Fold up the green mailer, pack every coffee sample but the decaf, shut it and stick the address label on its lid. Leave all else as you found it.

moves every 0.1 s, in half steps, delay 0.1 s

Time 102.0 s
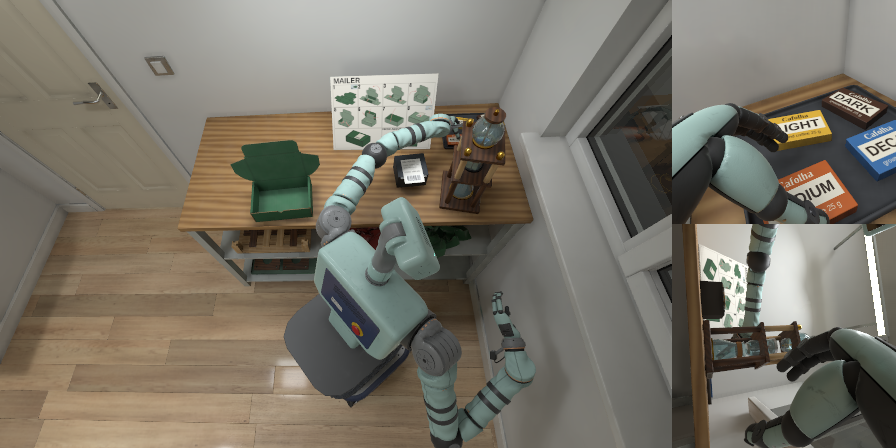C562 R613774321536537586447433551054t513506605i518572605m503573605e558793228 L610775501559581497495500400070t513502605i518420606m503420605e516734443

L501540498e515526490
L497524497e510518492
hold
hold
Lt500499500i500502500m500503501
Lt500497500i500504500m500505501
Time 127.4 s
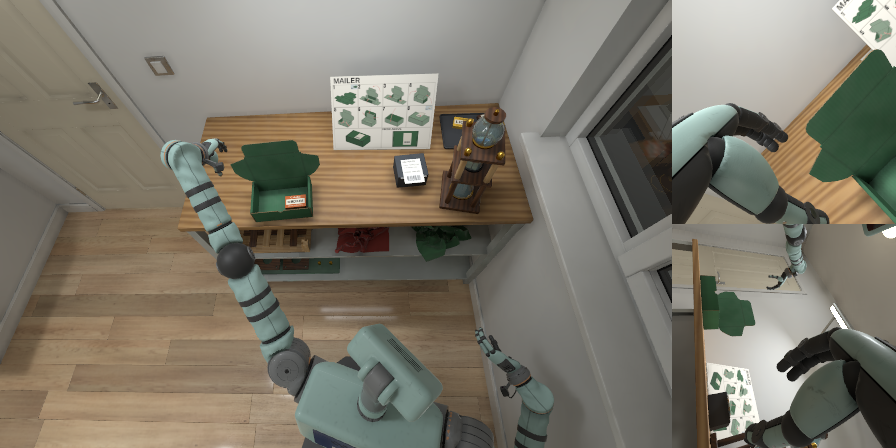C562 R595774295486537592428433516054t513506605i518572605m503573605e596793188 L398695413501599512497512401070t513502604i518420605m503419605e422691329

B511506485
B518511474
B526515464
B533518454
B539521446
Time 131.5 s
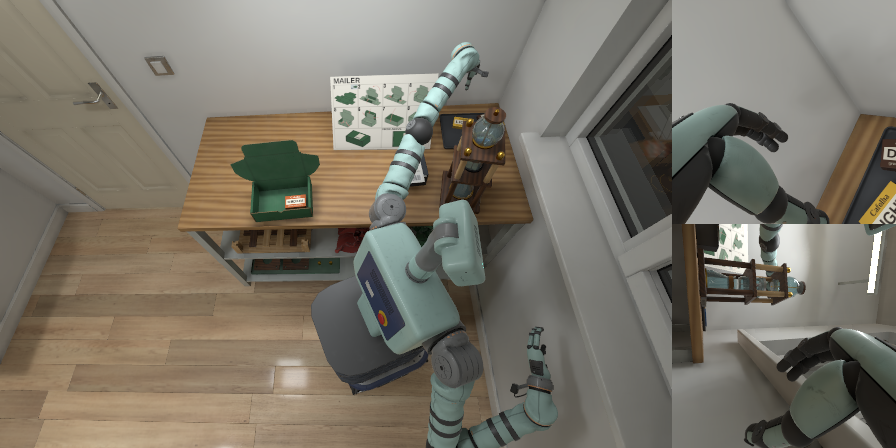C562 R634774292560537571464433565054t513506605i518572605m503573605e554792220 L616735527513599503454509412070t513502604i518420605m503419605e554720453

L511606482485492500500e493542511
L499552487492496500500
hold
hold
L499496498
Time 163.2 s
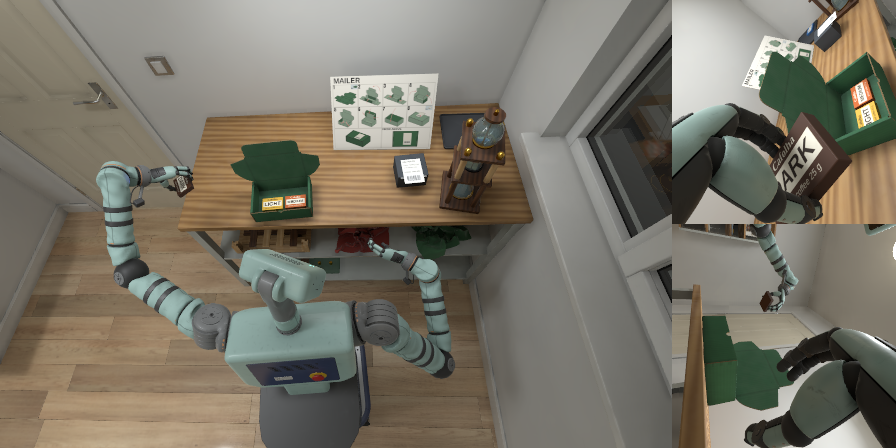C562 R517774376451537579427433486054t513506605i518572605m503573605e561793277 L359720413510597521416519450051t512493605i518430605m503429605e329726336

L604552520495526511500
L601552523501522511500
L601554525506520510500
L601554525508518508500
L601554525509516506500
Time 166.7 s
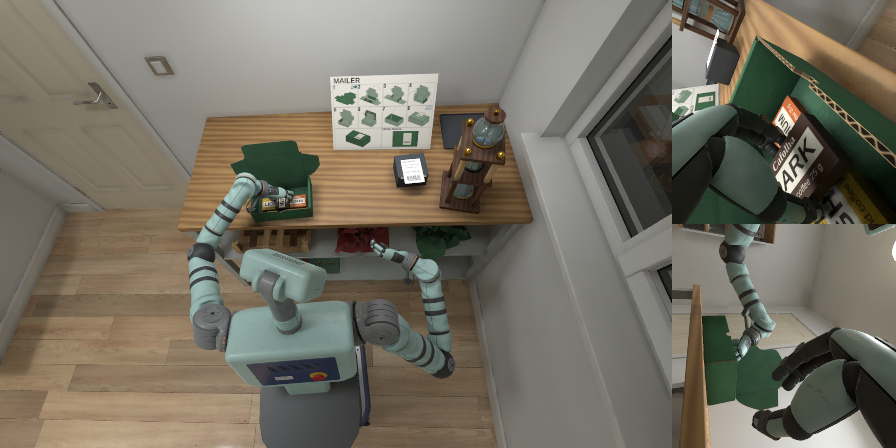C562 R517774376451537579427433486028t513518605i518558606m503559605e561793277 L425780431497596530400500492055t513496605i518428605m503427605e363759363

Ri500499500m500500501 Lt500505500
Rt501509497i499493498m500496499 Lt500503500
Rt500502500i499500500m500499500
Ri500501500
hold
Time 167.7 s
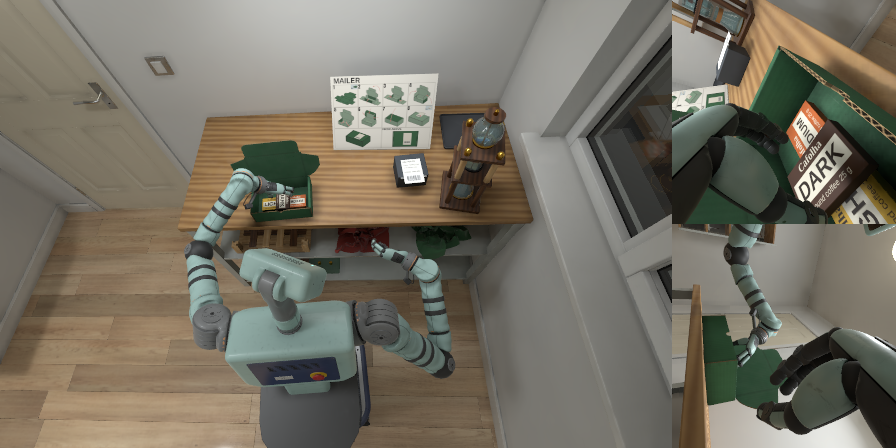C562 R517774376451537579427433486018t513524605i518555605m504555605e561793277 L425770431498595530400501491066t513500605i518422605m503422605e362754364

L505396491521474477500t500489500i500512500m500512500
L505400491524470473500t500490500i500505500m500505500
L505404491524468471500t500497500i500504500m500505500
L507404489524468471500t500497500
L506404491524468473500t500497500e499492502
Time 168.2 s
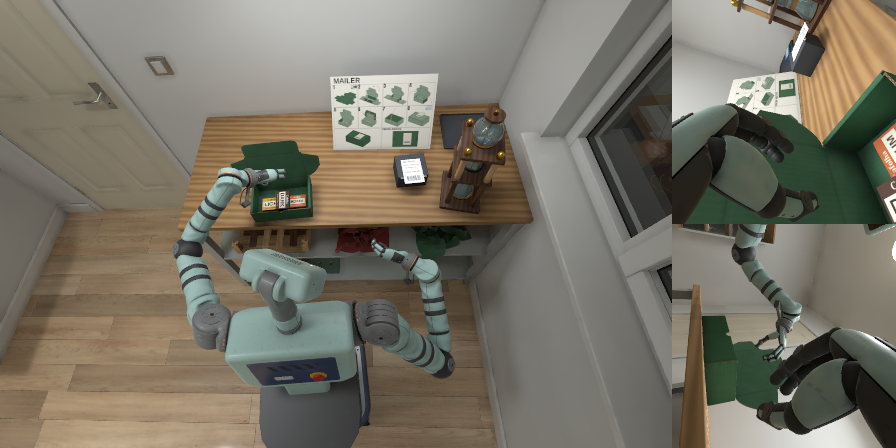C562 R517774376450537579427433486018t513524605i518555605m504555605e561793277 L427742430507587549409526468040t513487605i518435605m504435605e356748362

L506408493524466473500i500502500e509492506
L504418501515466475500t500499500i500501500e516484511
L501428513506466477500t500499500
L499444525498466479500
L495456534489466480500
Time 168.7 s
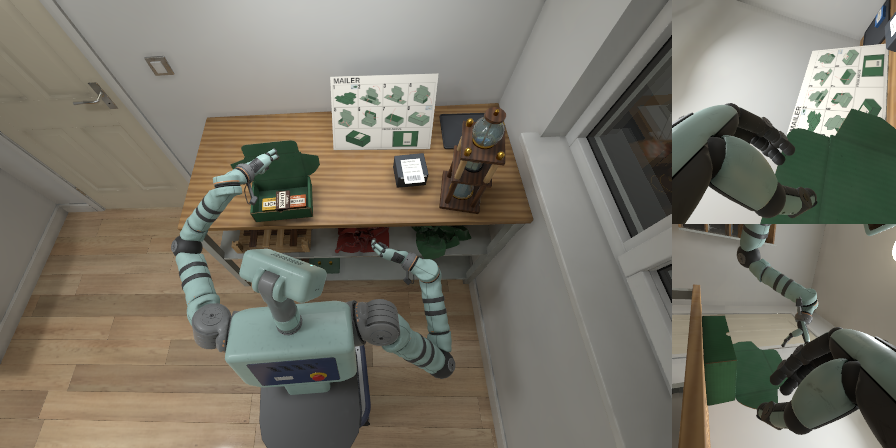C562 R517774376450537579427433486018t513524605i518555605m504555605e561793277 L429718431508576565432552448035t513485605i518438605m503437605e358742364

L493464542482464481500
L491470547478464482500
L490472551474464481500
L488472553472464480500
L488474553474464481500
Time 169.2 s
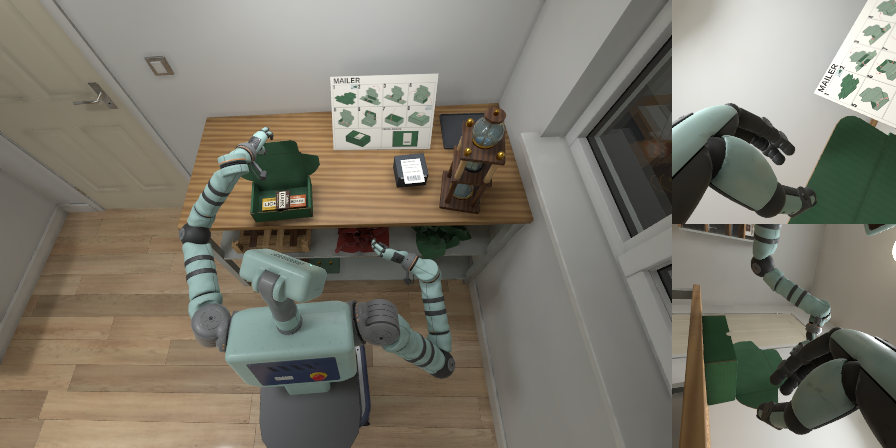C562 R517774376451537579427433486018t513524605i518555605m504555605e561793277 L427709443503585552464550421035t513484605i518438605m503437605e370730370

L489476549476466483500
L492486529484478489500
hold
hold
hold
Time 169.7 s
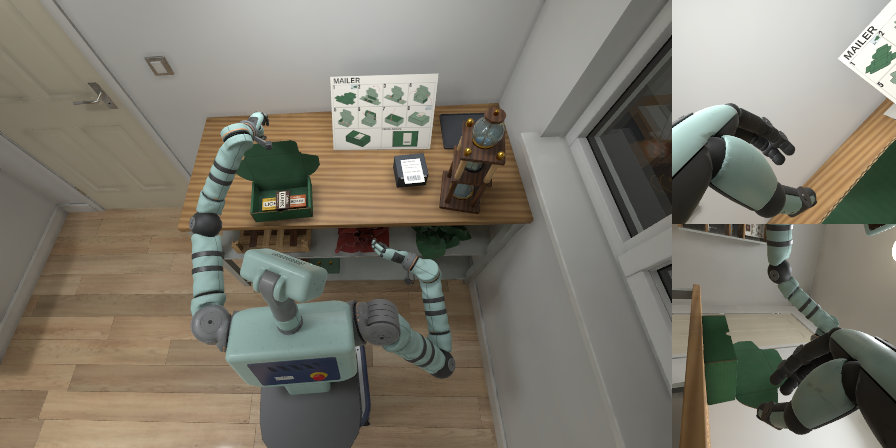C562 R517774376450537579427433486018t513524605i518555605m504555605e561793277 L425705453504593537490537408035t513484605i518438605m503437605e382719371

hold
hold
R500498500
hold
L497500497
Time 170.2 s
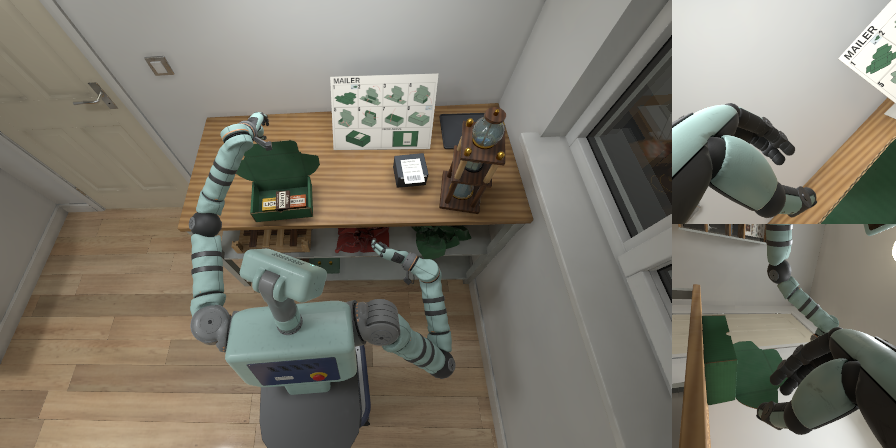C562 R517774376451537579427433486018t513524605i518555605m504555605e561793277 L425705453504593537490537408035t513484605i518438605m503437605e382720371

hold
hold
hold
R495492503499500504500 L499496496
R488482513499500512500e502506521
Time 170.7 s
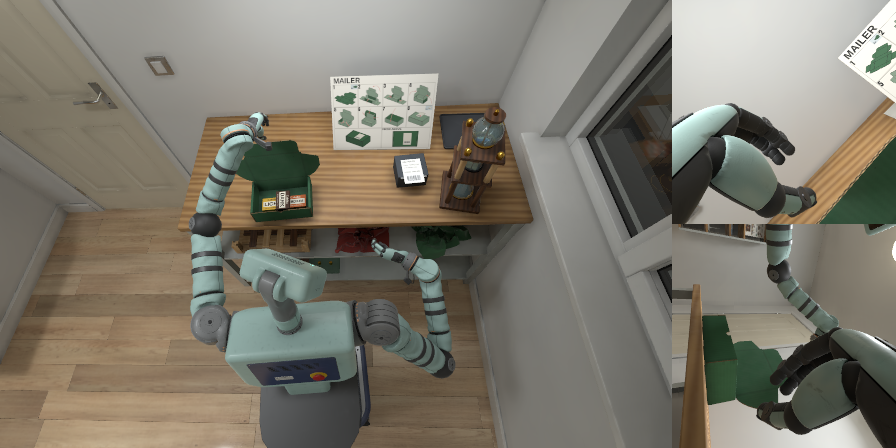C562 R517774376450537579428432486018t513524605i518555605m504555605e561793277 L425706453504593537490537408035t513484605i518438605m503437605e382720371

R478468527498500524500e503510536
R471456540492500537500e502516552
R463442552487500548500e501518566
R454432562480498559500e498518582
R448426571471494569500e496514598
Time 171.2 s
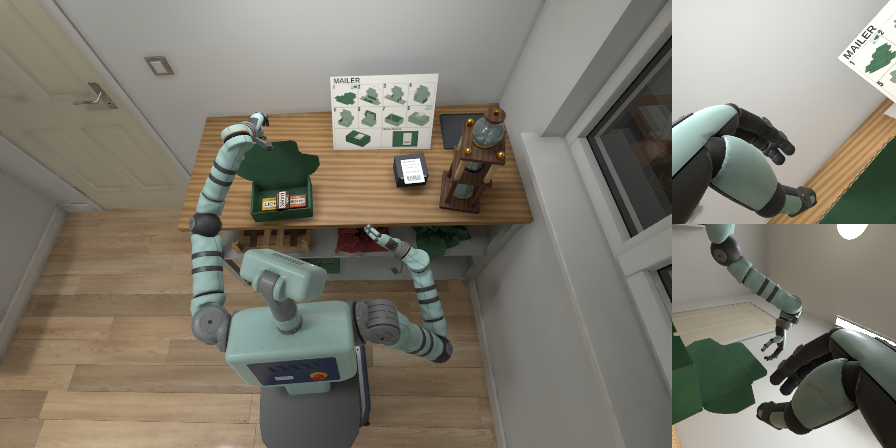C562 R509763387440525576454412492018t513524605i518555605m504555605e562796289 L425706453504593537490537408035t513484605i518438605m503437605e382720372

R442426577461488574500e492508612
R436430582451484574500e488500619
R427440586441482571500
R415456585432482566500
R404474579425482556500
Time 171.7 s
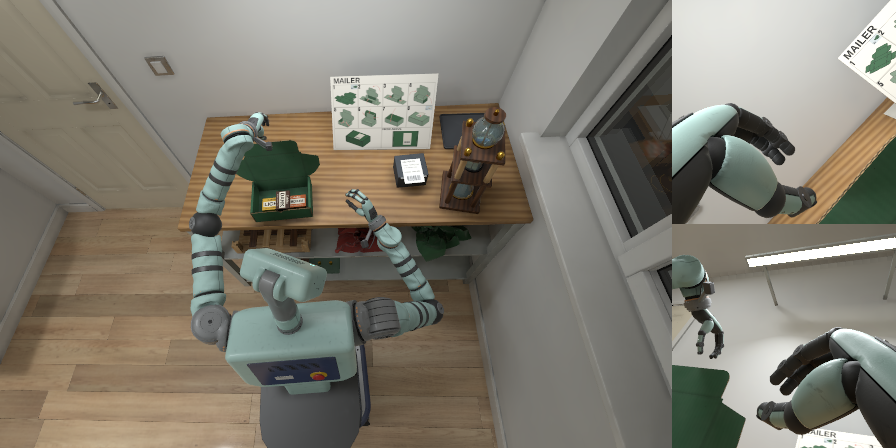C562 R491745410419507558517408535018t513524605i518555605m503555605e560796319 L425706453504593537490537408035t513484605i518438605m503437605e382720372

R400492572419486544500
R400510562417492531500e475438615
R408526548420500520500e475426605
R424536535428508507500e477420593
R445540526437514497500e478418581
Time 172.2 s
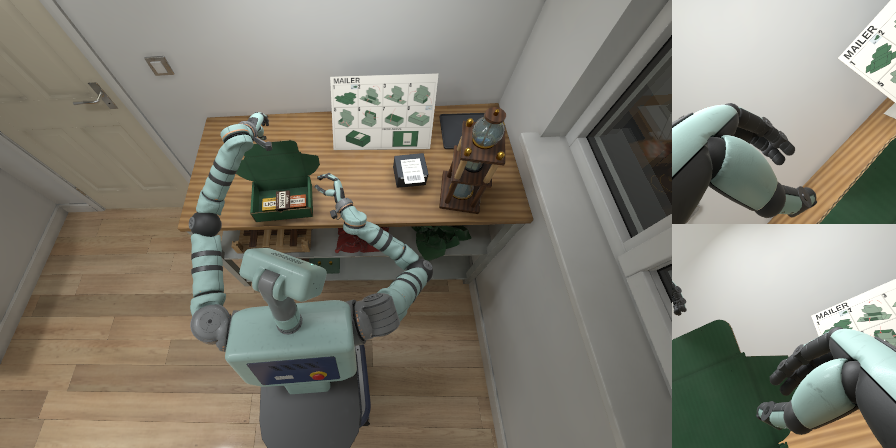C562 R465748427412516544537466586018t513524605i518555605m503555605e553782351 L425706453504593537490537408035t513484605i518438605m503437605e382720371

R464538517446520492500e479420569
R482530512458524487500e479424554
R498522508467524483500e482432543
R507514506475522485500e485444531
R508508502485518488500e487458524
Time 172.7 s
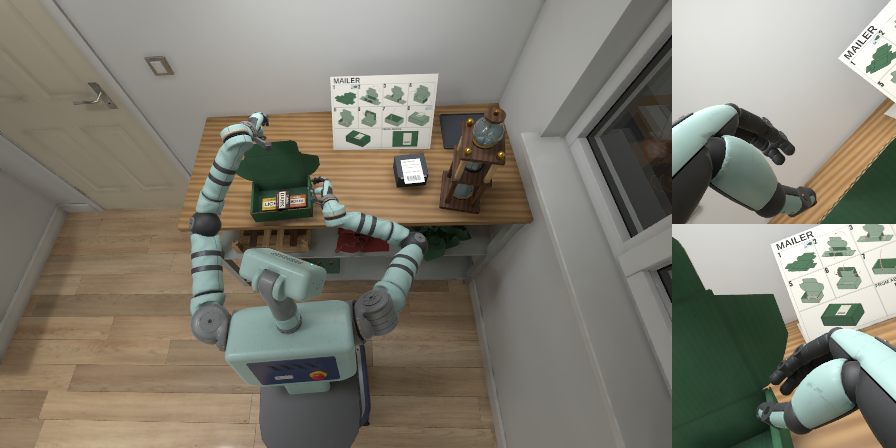C562 R459758432424543549553498585018t513524605i518555605m503555605e547762367 L425706453504593537490537408035t513484605i518438605m503437605e382720371

R508502502491512489500e492470514
R504500501495506495500e494486507
R501496498
hold
hold
R487524509e482536499 L499526498
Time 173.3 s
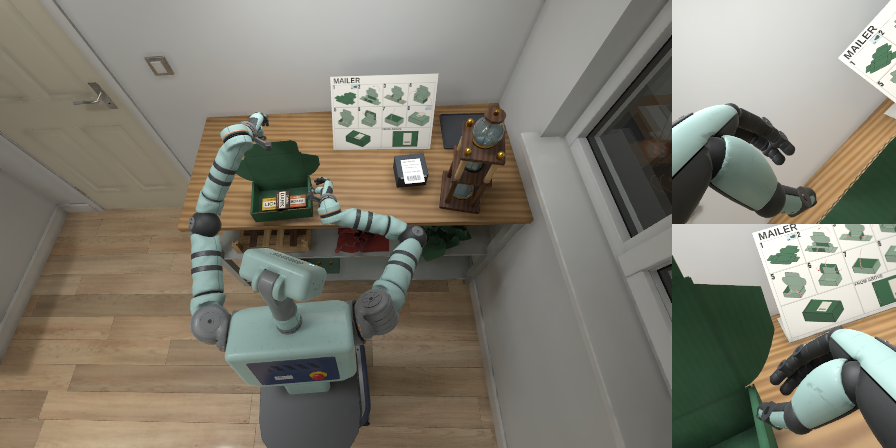C562 R460760433430550551559500580018t513524605i518555605m504555605e546756370 L425706453504593537490537408035t513484605i518438605m503437605e382720371

R479550517501500498500e466566495 L499554498t500497500i500502500m500503500
R482546512e472560490 L498566499t500494500i500505500m500505500
R493528502e486536490 L499562498m500505500
R499512496500500500500e495518495 L500562494t500498500i500501500m500501500
Rt495500499 L502560494502502499500t500493498i500503499m500503499
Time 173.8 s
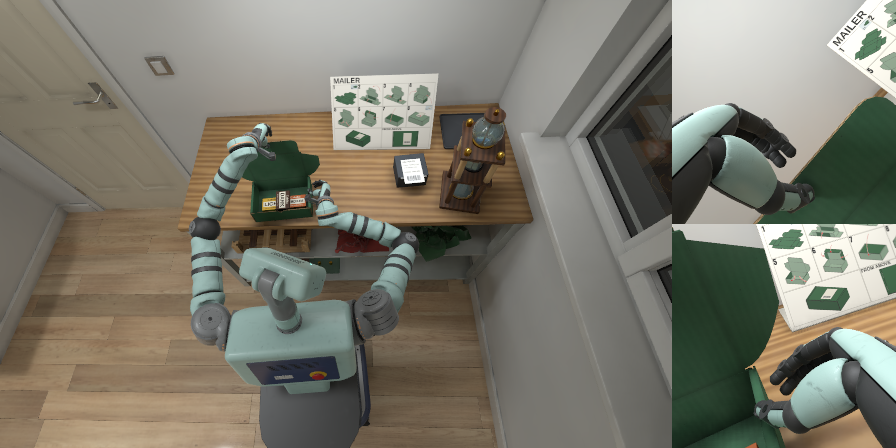C562 R458769435430550551559500580018t517524605i518555605m504555605e541767369 L425719453504593537490538408026t513480605i518442605m503441605e377730372

R500504500t492499500 L500540494513500497500t500496500i500504500m500504500
Rt491498500 L497514489526500497500t500495499i500503500m500502500
Rt489498500 L496504484532500496500t501493498i500505499m500503499
Rt488498500 L498504485535500495500t501491498i500506499m500503499
Rt487498500 L498506485535500495500t501488496i499508497m500505498
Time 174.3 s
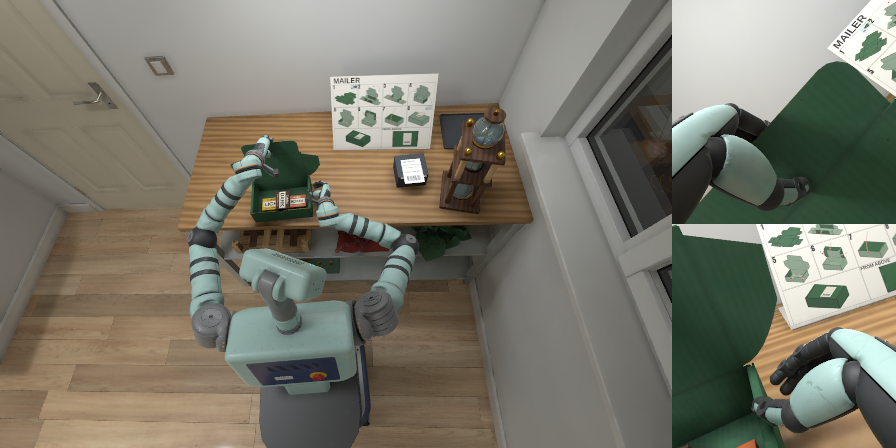C562 R458769435430550551559500581017t519525604i518555605m504555605e541768368 L425728451506585553490553416017t513474604i518445605m503445605e370743369

Rt486498499 L498508483534500497500t501488496i499508498
Rt485498499 L498510483534500497500t501488496m500503499
Rt484498499 L497512487532500496500
Rt483498499 L496512493528500495500
Rt482498499 L497512497524500496500
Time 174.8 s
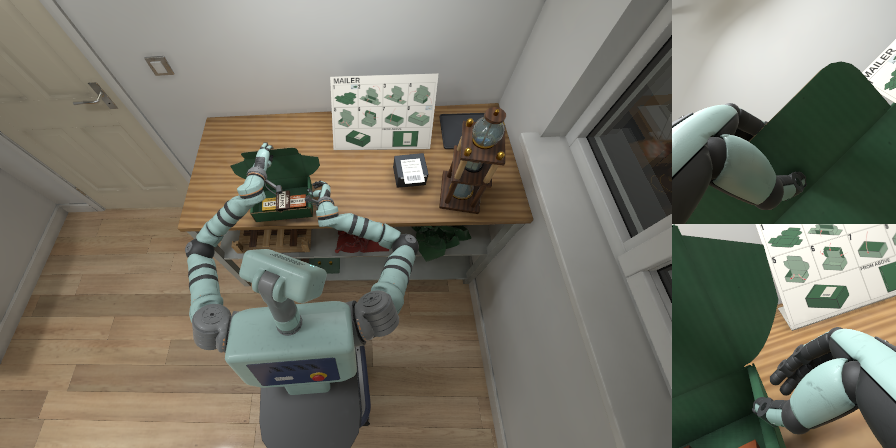C562 R458769435430550551559500580017t518525604i518555605m504555605e540768368 L425729447509564577493577437008t513470603i517449604m503450603e363755365

Rt482498499 L496510501521500498500
Rt481498498 L495508503521500498500t501492497
Rt480498498 L496508505526500497500e497528487
L496510507530500496500e502534486
Rt479498498 L495510509533500494500e509542484
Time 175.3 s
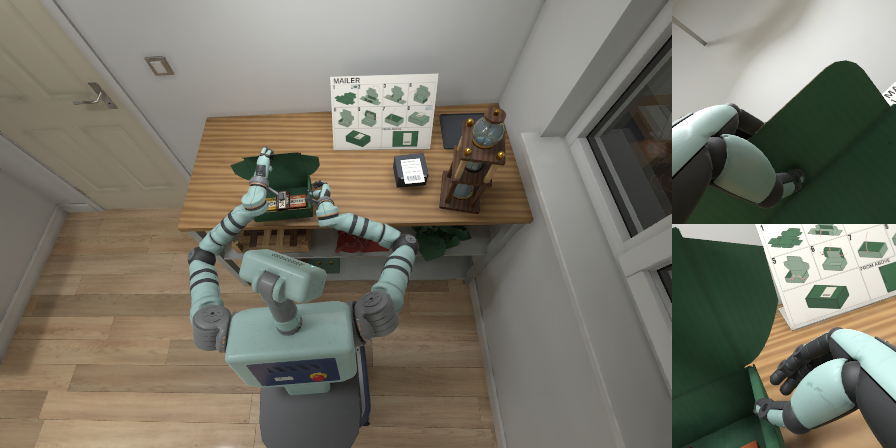C562 R457769435430550551559500580018t516525604i518555605m504555605e540768369 L425731446510546588495589455005t513467602i517451603m503450603e362764361

Rt479497498 L495512511535500495500e514546485
Rt478497497 L494512513536500495500t500492498i500505499m500502500e521544485
R501508498t478497497 L495512517535500495500e528542489
Rt477497497 L495514526530500496500i500505499m500502500e530530496
Rt477497497 L495516532524500496500t500492497i500505499m500502500
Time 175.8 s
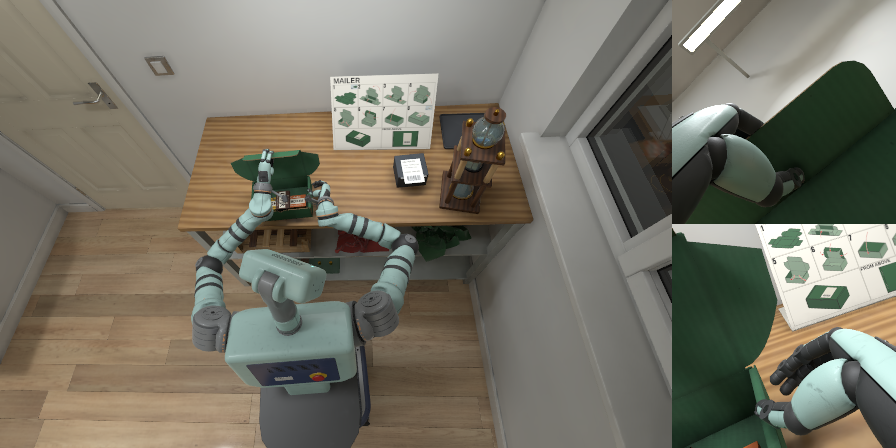C562 R457768435430549552559500580017t515525604i518555605m504555605e540767369 L424732449511516598498599484002t513466602i517453603m504451603e366775357

L498510524i500506498m500502500
Rt476497497 L498502508t500495498i500505498
Rt476496497 L496490491487498501500t500499500i500502500m500501500
L499482481472498503500t500501500i499500500m500499500
L499480479468500504500t500501500i500499500
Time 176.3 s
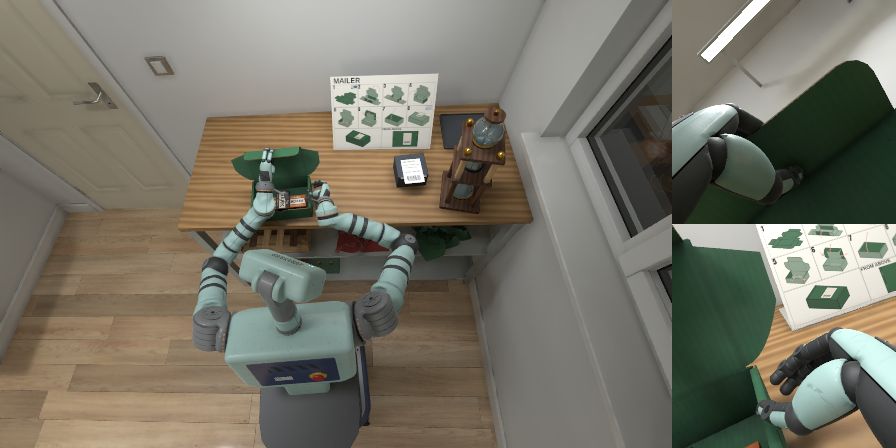C562 R457768435430549552560500580017t514525604i518555605m504555605e540768369 L424734452511510599500600490000t514465602i518452604m503452604e369777357

Rt477495497 L501480482468500504500t500499500i500501500m500500499
L501482488470500504500t500499500i500500499m500499500
L502484492472500505500t499501500i500497500m500497500
Rt478494497 L504484493472500503500t499500499e491458516
L503482488474502503500i500496500
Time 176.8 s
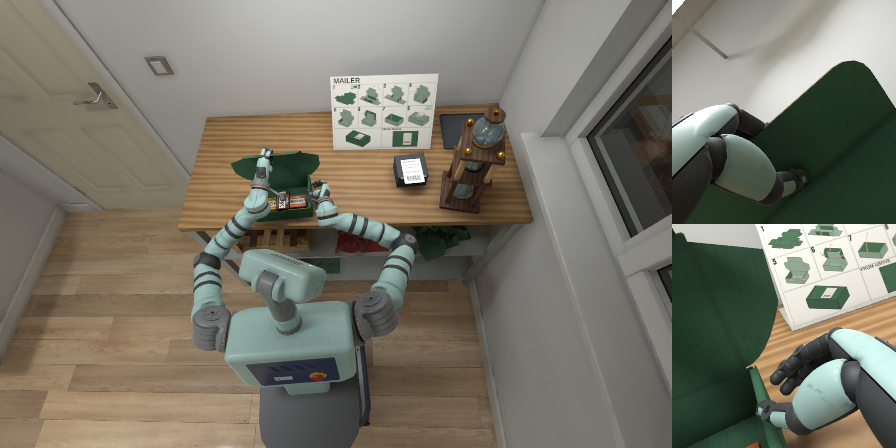C562 R457768435430549552560500580017t514525604i518555605m504555605e540768369 L424731447510538592496592462005t514469603i518451604m503451603e365769360

Rt479494498 L500474471481502503500t499499498
Rt479493498 L496466453487500503500t499504500i500498500m500497500
L495460441t499509502i500495501m500494501
Rt480493498 L495460441t500510502i500495501m500494501
L495474464498500499500t500508502i500496501m500495501
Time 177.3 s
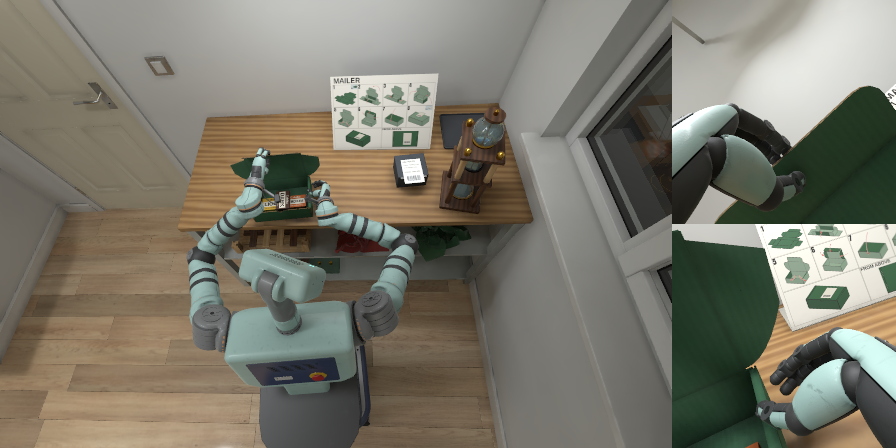C562 R457768435430549552560500580018t514525604i518555605m504555605e540767369 L423724438510552585494585448013t513471602i518446604m503446604e362762362

Rt480492498 L499490489
L502498499
Rt481492498 Lt500501500
R501508496t481492499 L494498498499500498500i500501500m500501500
R501500496 L458504495487500480500e472506482
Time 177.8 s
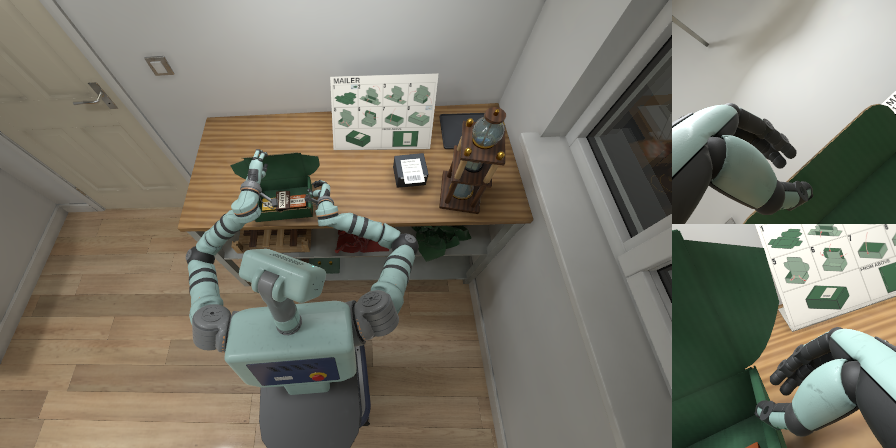C562 R457768435430549552560500580018t515524604i518555605m504555605e540767369 L423721433510553584494585447025t513479604i518442605m503442605e362761362

R501490496t481492499e494508500 L418510488475502462500e449514465
R499482496e490512499 L398510485471502455500e442516455
R505478497501498498500t486492498i500503500m500503500e498504499 L398512485469502452500
R538462506502488501500t491493498 L405514491471502455500
R573446514501478502500t497496499 L411520499472502457500
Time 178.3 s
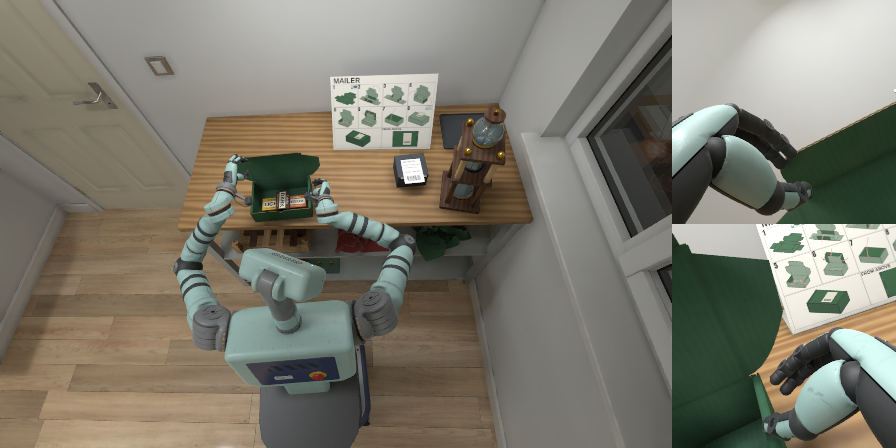C562 R458765436430550551559500581025t501517604i518555605m503555605e540769369 L403724430531563571519569430024t513479604i518443605m503443605e349764352

R582440518501476502500t511504501 L416528510472502457500
R569446521501478502500t514506501 L418538521471502455500
R541458524501482502500t513507501 L417544529469500454500
R513468528501486502500 L423546533470500457500
R487470548502486501500 L448540529478502467500
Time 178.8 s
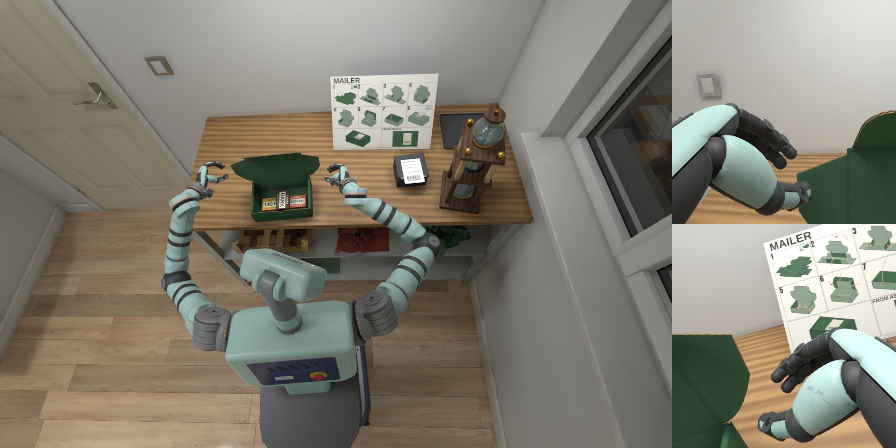C562 R474752441421548537542500591026t510519604i518558605m503558605e557756363 L380733433560560553540534415024t513479604i518443605m503443605e340767342

R470468564502484501500 L481534530482500474500
R478478544 L515538543481500472500
R494492513 L535544553481502470500
L530528535488500482500
L514506510495498495500
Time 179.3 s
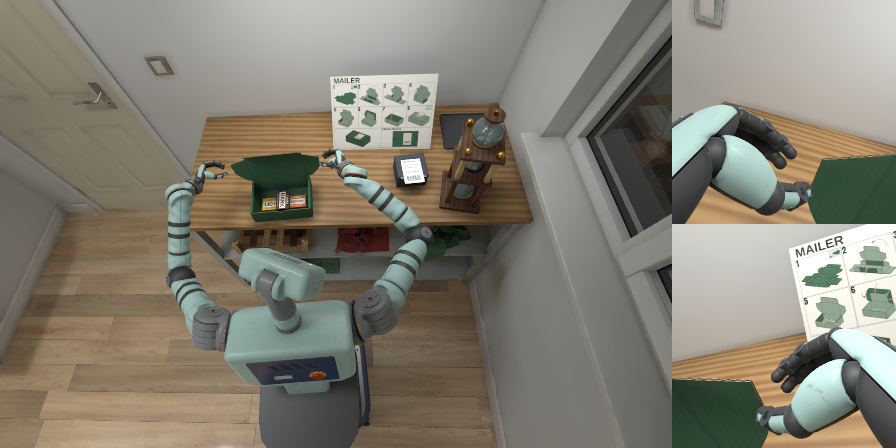C562 R470746452417548529533500594024t512521604i518558605m503558605e550752369 L377745445578548540544503410024t513479604i518443605m503443605e345769346

L503498497
hold
R499498498
hold
R501500498
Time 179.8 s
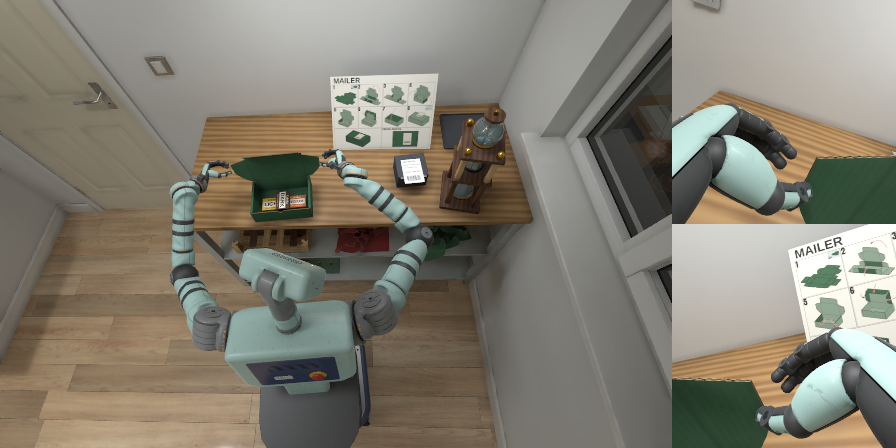C562 R470746452417547530533500594024t512521604i518558605m503558605e550752369 L379746446579547540545500411024t513479604i518443605m503443605e346769347

L502496499
R501498498
hold
hold
R485498496 L516496500500502500500
R466496495 L535496501
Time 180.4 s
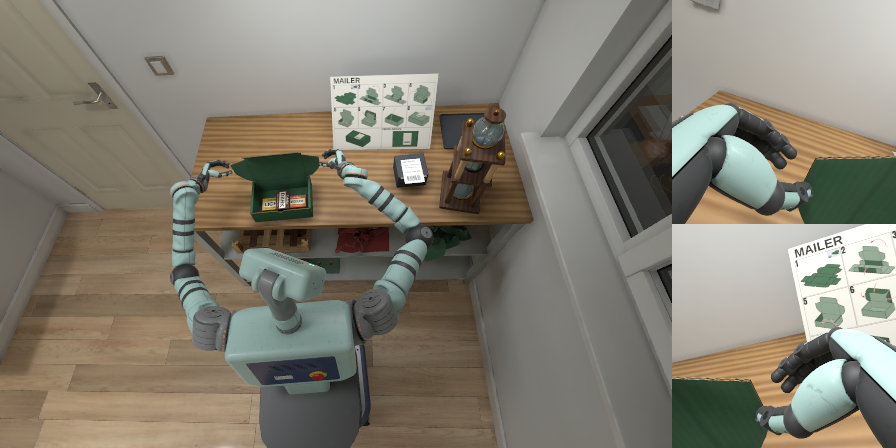C562 R470746452417547530533500594024t512521604i518558605m503558605e550752369 L379746446579547540545500411024t513479604i518443605m503443605e347769347

R460496495499500502500 L541498501
R462496494t501502500i500497500m500497500e474498514 L540498498502502501500t500498500i500502500m500501500
R479496492t501505500i500495500m500495500 L522498494t500496500i500504500m500504500
R498498491500502500500m500495500 L505498491500498500500e508508502
R507500489t500504500i500495500m500495500 L498498491t500496500i500504500
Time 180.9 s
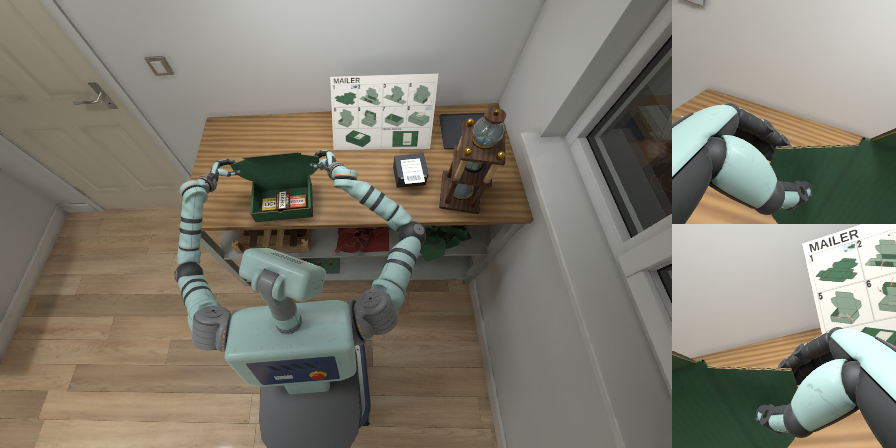C562 R461746451417547529533500594021t513523604i518556605m503556605e545752372 L387746447579547539544501410021t513478604i518444605m503444605e350770349

R506498491500502500500t500504500i500495500m500495500 L498498491501498498500t500497500i500504500m500504500
R506498491500504500500t500504500i500495500m500495500 L496498491501496498500t500497500i500504500
R505500491t500504500i500495500m500501500 L496498491500496500500t500497500i500504500m500504500
R502498492500502500500t500504500i500495500 Lt500496500i500504500m500504500
R502498494500502500500t500504500i500494500 L500496494500498500500i500504500m500504500
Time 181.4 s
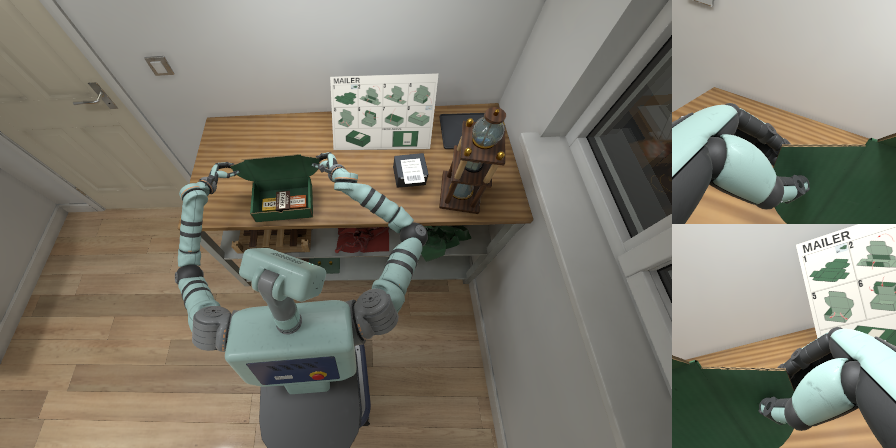C562 R463747449418547531536500593008t513529604i518548605m503550606e546753371 L387747445578547541547500412011t513473604i518450605m503449605e349772348

R498498491500512500500t500505500i500494500m500501500 L503498490500488500500t500496500i500504500m500499500
R494498486500522500500t500505500i500496500 L508498486500478500500t500496500i500505500
R493496481500526500500t500503499i499496498m500498499 L511496482500474500500t500496500i500505500
R493496481500528500500t501509496i499492496m500496498 L511498482500474500500t500498500i500502500
R491496481500528500500t502515494i499489495m500494498 L511498484500474500500t501496499i499504498m500502500
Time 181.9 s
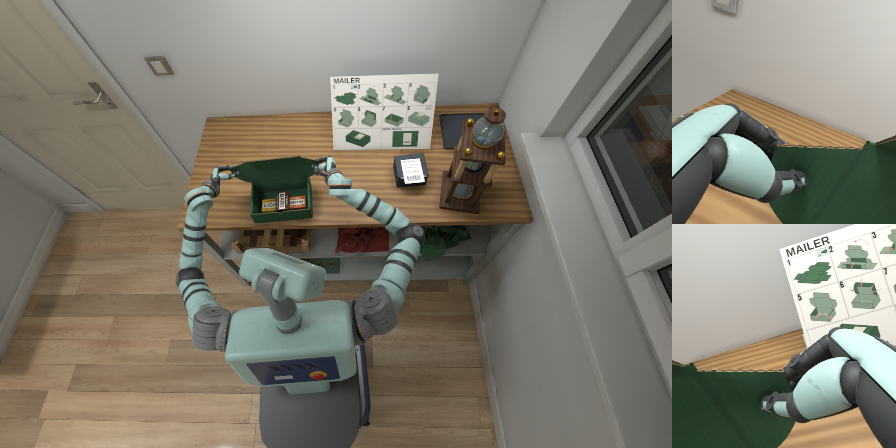C562 R462747447423547543549501587004t513532605i518545606m503552605e544755372 L387747443572547552559500419004t513468604i518455606m503449605e349774347

R488498482500526500500t503515494i499488495 L512498485500474500500t502489496i499508496m500504499
R486498482502526501500e451522512 L517498484500472500500t502485494i499511495m500506498
R485498479502528499500i498488495m500496498e440536508 L519498482500472500500
R481498478501528498500t503512495i498487495e426544507 L522498481500474500500t503488495i499512495m500506497
R477498477500526500500i498487494e418546503 L524500480500474500500
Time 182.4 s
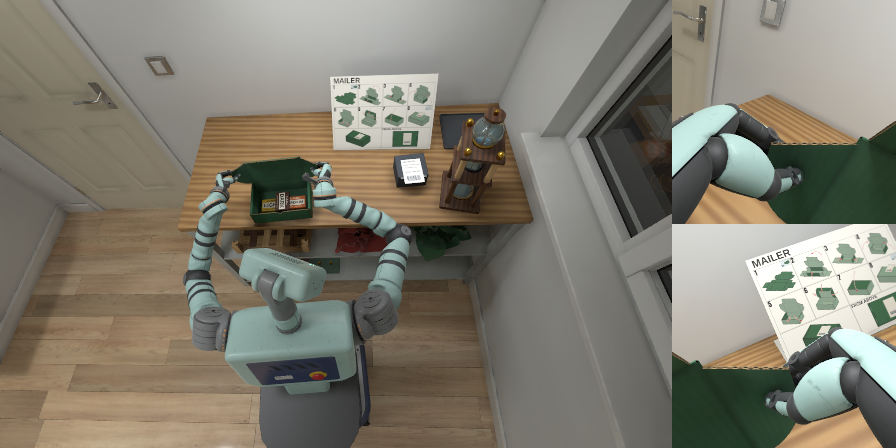C562 R461747443436547561569500572000t512536603i519545606m503550605e533761374 L389747439556546569578500437000t512464603i518455605m503450605e355778348

R475502477500526500500e416546496 L528502481500476500500t503490496i499514494
R475502477500524500500e416544489 L530504481500478500500m501505498
R474504474502520501500e421540485 L530506481500480500500
R476506475502518501500e431534481 L530506481500484500500i496512495m500502500
R477510477502514501500m501500500e443528480 L530510481500490500500
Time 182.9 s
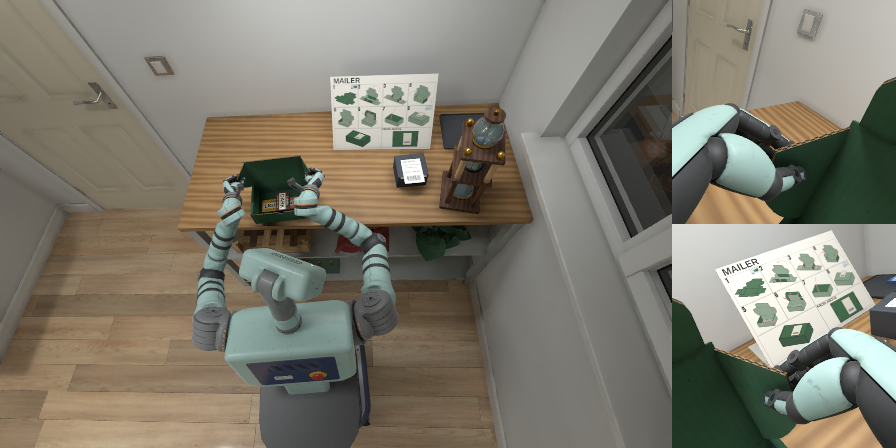C562 R456748438452547574584500554000t514535604i521546606m503547603e512773372 L394748434539546580590500456000t515465604i522455606m504454603e366783351

R479512480504512501500e457524482 L526514482502496501500t499487494i495513494m500500501
R481516480506512502500 L523518484504500499500
R482518481507510504500 L521520485507502498500t498488495m500502499
R486522482509508505500i495485494m499499500 L519524484509504496500
R492524483511506505500 L516526486510506494500e491526466
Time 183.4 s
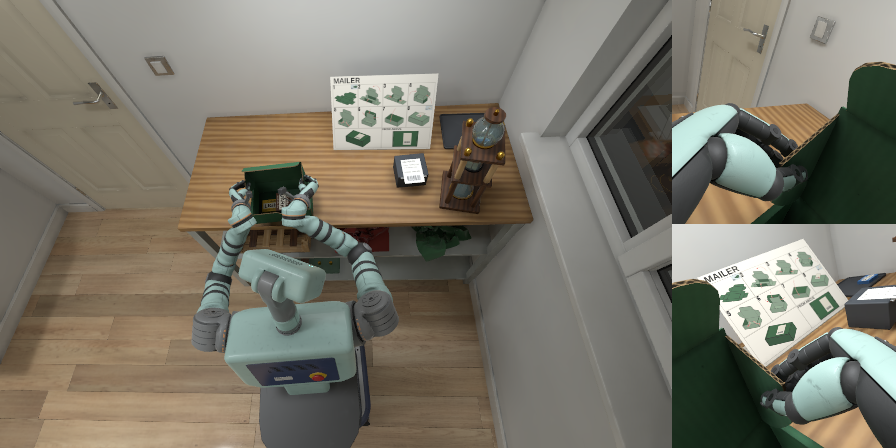C562 R452751432461542582590500543000t515534604i522546606m504547603e501780367 L399751429534541585593500462000t516466604i523453606m504454604e370788348

R494528484513504506500 L514528487512508495500e492532461
R498528483515504506500t501511496 L511530489514510495500e484528458
R500528485515504506500 L507530489514510494500t500488495i494516493e484528454
R499528487517504507500e495540457 L503530488515508492500e491530450
R502532486517504507500e494544453 L501532490515508492500t500487495i492517493e496532447
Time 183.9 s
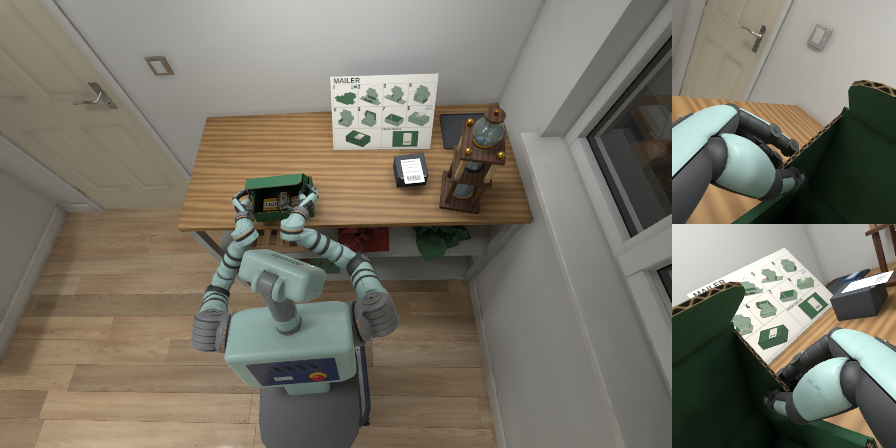C562 R452757428465528590593500536000t514535604i516548607m503547603e500790359 L400757425540527588591500459000t515467604i524454606m503454604e367796337

R501530488517502507500e498538456 L499530489514508494500i491517492m501501500e497530449
R500518494e499522473 L500520494509506496500e496516468
R499508498502500501500t500512495 Le493504488
R498502501500500500500 Lt502486495i497516493m500503499
Lt503486495i499515494
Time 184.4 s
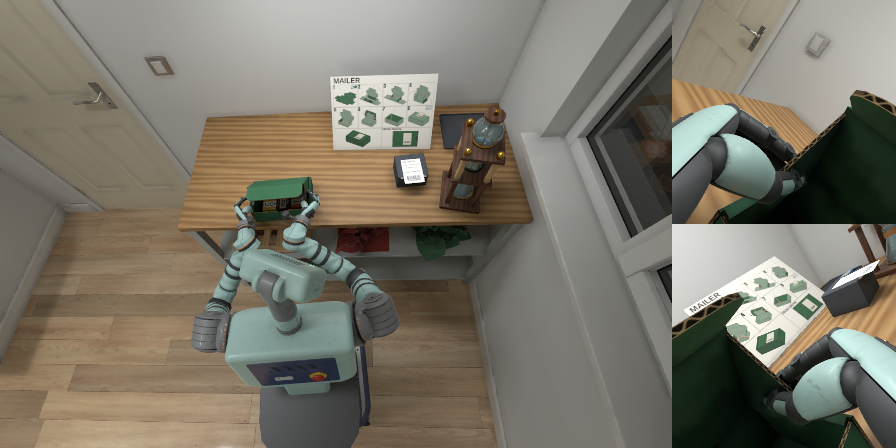C562 R453762425467516593594500533000t514534604i516546606m503547603e499798350 L400762423542514589590500457002t513468604i518454606m504453604e367802327

Rt499510496i500486495 Lt502489497i498511496m500502499
R502502501t499507497i501488495m500501500 Lt499496499i495504498m500500499
R504502501t499505498i501490496m500502501 Lt498500500i497500500m500499500
Rt499504499i501491497 Lt499501499i499499499m500499500
Rt498504499i499492497m500502501 L498498493t499502499i499499499m500498500
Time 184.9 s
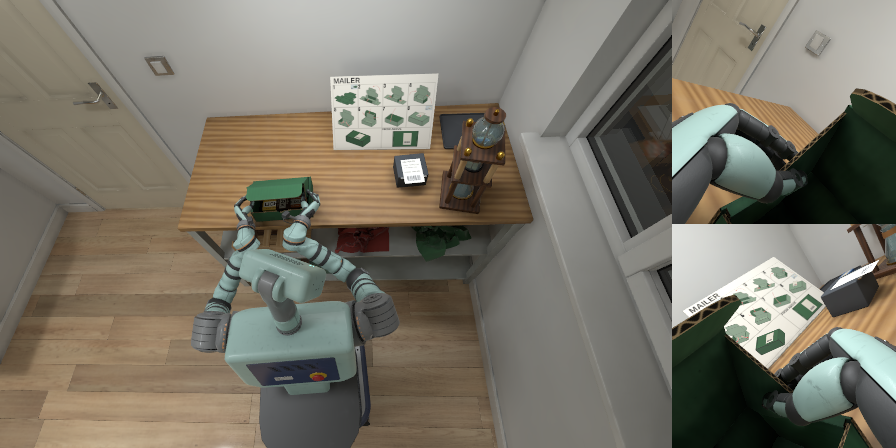C562 R453762425467515593594500533001t514533604i518545606m503547603e499798349 L400763423543515589590500456004t514469604i519452606m504452604e367802327

Rt498503499i499493497 L490496468499506502500t500502499i499499499m500497500
L478492442498510506500t500502500i499499500
Ri499494498m500501500 L459480445494522513500t500509501i499491500m500492501e416472457
Ri499496499 L446468462492532521500t500505501i499494500m500496501e377434464
Rt500508498i500499500 L448458478491536525500t500505499i500491499m500491500
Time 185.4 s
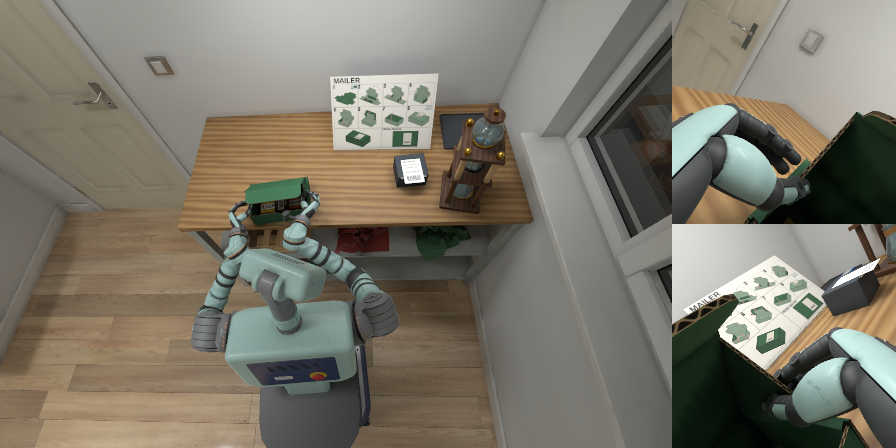C562 R452763425467516593594500534004t513528605i518541604m503549604e499798349 L395762414551519584585503448018t512479605i518449606m504448604e357801320

Rt500506498i500498499 L461454489491538525500t500509499i500489499m500488500
Rt500505499 L481446501491538525500t500515500i500485500m500484500
L496438507491538525500i500487500m500487500
L506428510491542526500m500492500
L511424513490546528500i500496500
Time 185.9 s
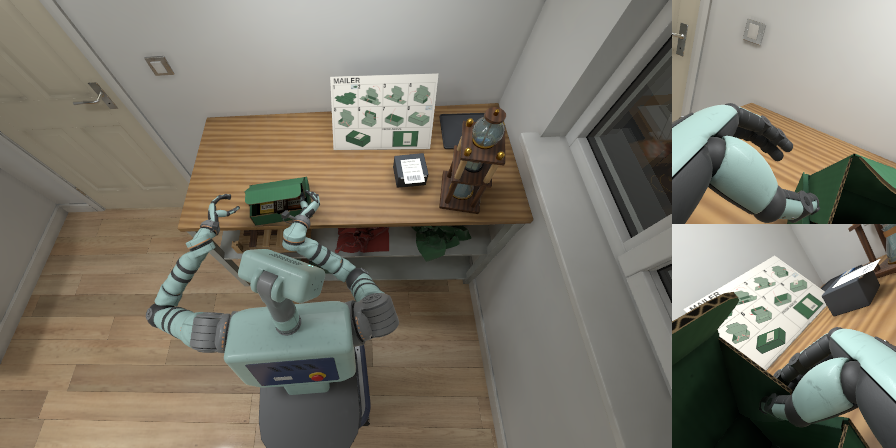C562 R452763426467516593594500534004t514530605i518542605m503550604e499798349 L387749411569540560560515421048t513491605i518431605m504431605e329772317

Rt499505498 L515430514491540526500
L521440514492534523500
L539458515492532521500
L564476517495532519500
L591490523495532519500
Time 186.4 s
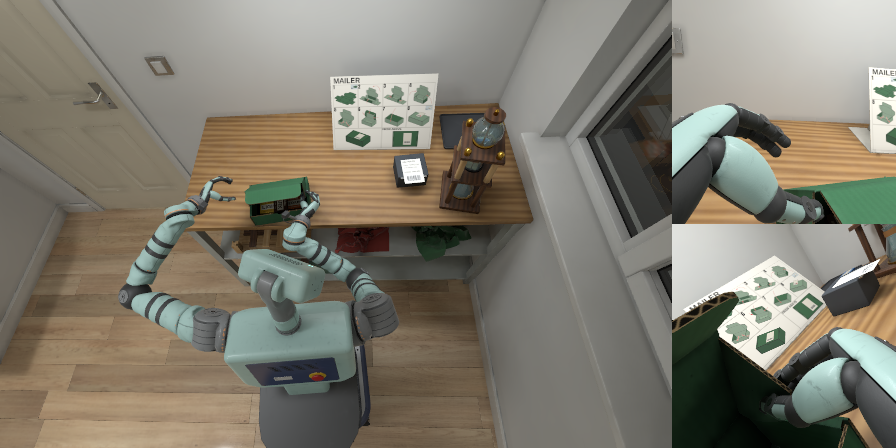C562 R453763426467516593594500534004t514530605i518542605m503550604e499798349 L392734414574561529523517404055t513494605i518427605m504427605e324744327

L613498525492532521500
R504498499 L624500525492534523500
L618502524494532521500
L575500512496518514500
hold
